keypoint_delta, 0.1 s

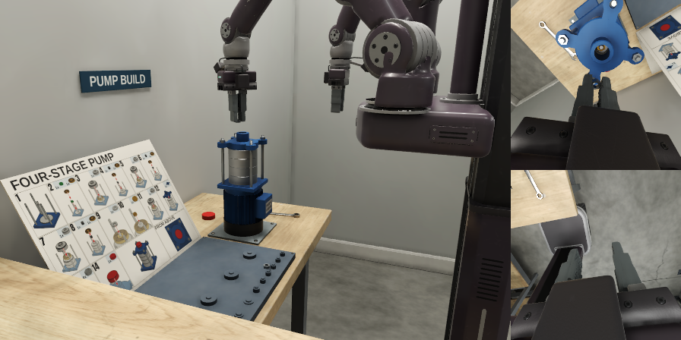R 265 137 1301, -1 100 0, 37 0 93, 44. L -48 140 1093, 1 100 -1, -90 1 -43, 12. Base. Camera 1180, 0 26 97, 100 0 0

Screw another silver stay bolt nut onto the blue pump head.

R500500500 L493508516504499503494499502
